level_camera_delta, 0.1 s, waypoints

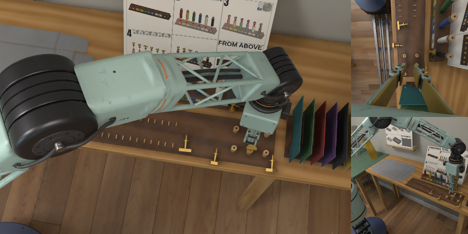R 205 1165 391, 2 100 -2, 31 2 95, 29. Base. Camera 1278, 0 94 35, 100 0 0

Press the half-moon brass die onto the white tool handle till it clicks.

R504510480502486502500 B500499500
